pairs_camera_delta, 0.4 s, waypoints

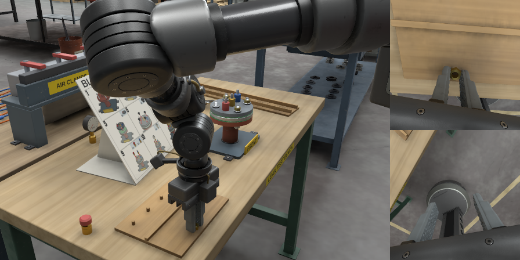R 553 -297 1157, 0 90 43, 94 -15 32, 57. L -1 198 797, 1 90 43, 62 -34 71, 16. Base. Camera 541, 0 -91 -42

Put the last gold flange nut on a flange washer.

R: position x=+0 y=+0 z=+0 | L: position x=+8 y=-59 z=+23 rotation rx=-0.2 ry=-11.5 rz=-5.3 grip=-4 | base forward=+0 left=+0 turn_left=+0.0
